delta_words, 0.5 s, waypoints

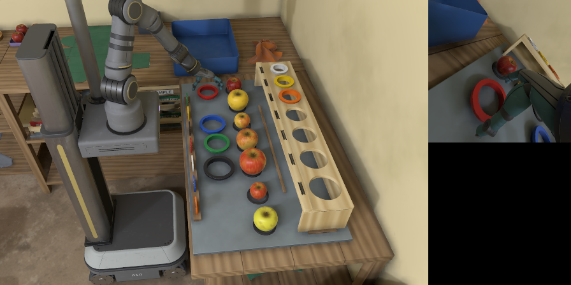R -29 984 1327, 2 100 0, 99 -2 10, 81, tips 13 -19 98, 17 97 101, 3 99 100. Base. Camera 1028, 0 70 71, 100 0 0

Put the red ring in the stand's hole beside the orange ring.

R right 1 down 2 near 1 tipaway 0t500499500i500503498m500500500 B500500500
